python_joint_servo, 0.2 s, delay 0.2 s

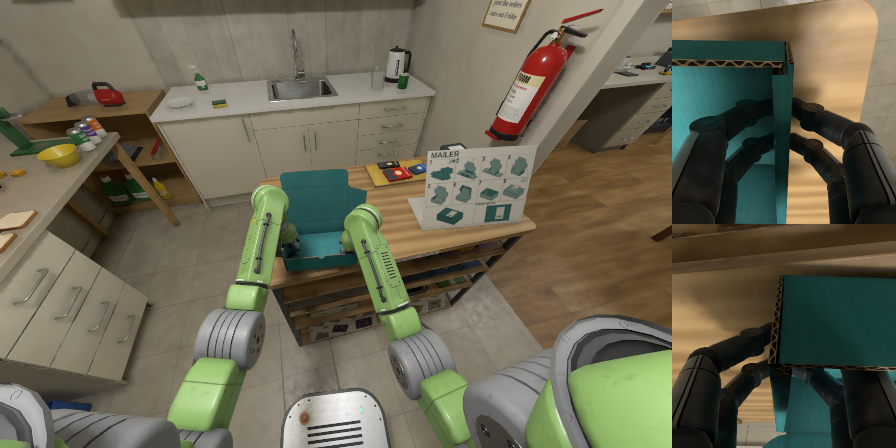R joints -12 -18 71 60 30 -110 -47, 567 -116 908, 38 -1 -92, -6 100 -4, 4, tips 19 -10 144, 18 10 143, -18 8 144, -18 -12 145. L joints -10 -1 72 38 45 -129 -34, 571 115 915, 11 0 -99, 0 100 0, 4, tips 19 8 145, 18 -11 145, -18 -11 146, -18 9 145. Torso joints 705. Base. Head -6 48. Camera 112 -10 1550, 66 -7 -75, -10 -99 0
right.servo_j([-0.217, -0.317, 1.232, 1.050, 0.530, -1.928, -0.815])
right.gripper.move(0.004)
right.move_thumb(0.019, -0.010, 0.144)
right.move_index(0.018, 0.010, 0.143)
right.move_middle(-0.018, 0.008, 0.144)
right.move_ring(-0.018, -0.012, 0.145)
left.servo_j([-0.175, -0.015, 1.257, 0.655, 0.785, -2.243, -0.596])
left.gripper.move(0.004)
left.move_thumb(0.019, 0.008, 0.145)
left.move_index(0.018, -0.011, 0.145)
left.move_middle(-0.018, -0.011, 0.146)
left.move_ring(-0.018, 0.009, 0.145)
torso.move(0.705)
base.move(0.000, 0.000, 0.000)
head.move(-0.100, 0.841)

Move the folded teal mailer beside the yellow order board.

right.servo_j([-0.218, -0.316, 1.232, 1.050, 0.530, -1.928, -0.816])
right.gripper.move(0.000)
right.move_thumb(0.019, 0.000, 0.139)
right.move_index(0.018, -0.006, 0.136)
right.move_middle(-0.018, -0.012, 0.134)
right.move_ring(-0.018, 0.010, 0.134)
left.servo_j([-0.174, -0.014, 1.256, 0.655, 0.785, -2.242, -0.594])
left.gripper.move(0.000)
left.move_thumb(0.019, -0.007, 0.138)
left.move_index(0.018, 0.008, 0.136)
left.move_middle(-0.018, 0.015, 0.132)
left.move_ring(-0.018, -0.012, 0.134)
base.move(0.012, 0.090, -0.140)
head.move(-0.102, 0.841)
